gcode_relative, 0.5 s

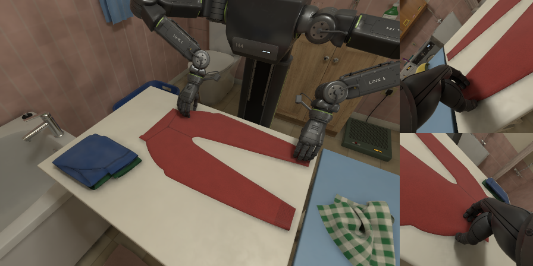R 415 -110 13, 1 0 -100, 100 4 1, 36, tips 13 16 105, 17 64 106, 3 63 105, -10 63 102, -23 65 92. L 384 309 13, 1 0 -100, -100 -5 -1, 35, tips 13 -15 104, 17 -63 105, 3 -63 105, -10 -63 102, -23 -65 92. Base. Camera 923 292 540, -57 -41 -71, -57 82 -2

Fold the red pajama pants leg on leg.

T1 G91 G1 X5.7 Y0.5 Z0.2 A0.0 B0.0 C0.0 S21.0
T1 M100 (thumb) 0.2 6.0 0.1
T1 M100 (index) -0.1 -7.0 0.1
T1 M100 (middle) 0.0 -5.4 0.5
T1 M100 (ring) 0.0 -8.3 0.1
T1 M100 (little) -0.1 -7.3 0.0
T2 G91 G1 X5.4 Y0.2 Z-0.4 A0.0 B0.0 C0.0 S21.0
T2 M100 (thumb) 0.2 -5.7 0.1
T2 M100 (index) -0.1 6.3 0.1
T2 M100 (middle) 0.0 6.1 0.3
T2 M100 (ring) 0.0 8.3 0.1
T2 M100 (little) -0.1 7.3 0.0
